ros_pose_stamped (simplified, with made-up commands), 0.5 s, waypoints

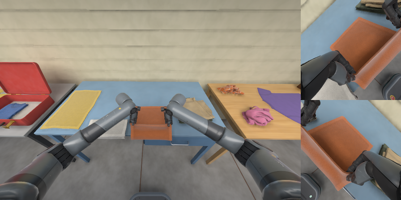R 537 -123 903, -46 -2 -89, 87 17 -45, 0, tips 14 36 124, 24 50 125, 6 52 126, -13 47 121. L 544 116 906, -45 2 -89, -87 21 44, 0, tips 15 -37 124, 24 -49 124, 6 -50 125, -13 -48 121. Base. Head 0 43. Camera 133 0 1508, 73 0 -68, 0 -100 0
right_pose: {position: {x: 0.5369, y: -0.1229, z: 0.9034}, orientation: {x: -0.624, y: -0.745, z: 0.158, w: 0.175}}
right_gripper: {position: 0.0000}
right_thumb: {thumb_x: 0.0144, thumb_y: 0.0360, thumb_z: 0.1242}
right_index: {index_x: 0.0237, index_y: 0.0499, index_z: 0.1248}
right_middle: {middle_x: 0.0056, middle_y: 0.0517, middle_z: 0.1256}
right_ring: {ring_x: -0.0126, ring_y: 0.0474, ring_z: 0.1208}
left_pose: {position: {x: 0.5440, y: 0.1158, z: 0.9057}, orientation: {x: 0.611, y: -0.758, z: -0.153, w: 0.170}}
left_gripper: {position: 0.0000}
left_thumb: {thumb_x: 0.0146, thumb_y: -0.0370, thumb_z: 0.1239}
left_index: {index_x: 0.0236, index_y: -0.0489, index_z: 0.1244}
left_middle: {middle_x: 0.0056, middle_y: -0.0498, middle_z: 0.1254}
left_ring: {ring_x: -0.0126, ring_y: -0.0477, ring_z: 0.1212}
base: {forward: 0.0000, left: 0.0000, turn_left: 0.000}
head: {pan: 0.000, tilt: 0.750}

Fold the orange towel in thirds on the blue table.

right_pose: {position: {x: 0.5709, y: -0.1244, z: 0.8659}, orientation: {x: -0.619, y: -0.740, z: 0.178, w: 0.193}}
right_thumb: {thumb_x: 0.0207, thumb_y: 0.0685, thumb_z: 0.1097}
right_index: {index_x: 0.0218, index_y: 0.0314, index_z: 0.1157}
right_middle: {middle_x: 0.0056, middle_y: 0.0405, middle_z: 0.1196}
right_ring: {ring_x: -0.0122, ring_y: 0.0481, ring_z: 0.1208}
left_pose: {position: {x: 0.5794, y: 0.1143, z: 0.8684}, orientation: {x: 0.609, y: -0.752, z: -0.173, w: 0.184}}
left_thumb: {thumb_x: 0.0206, thumb_y: -0.0681, thumb_z: 0.1100}
left_index: {index_x: 0.0219, index_y: -0.0310, index_z: 0.1164}
left_middle: {middle_x: 0.0056, middle_y: -0.0397, middle_z: 0.1203}
left_ring: {ring_x: -0.0130, ring_y: -0.0477, ring_z: 0.1212}
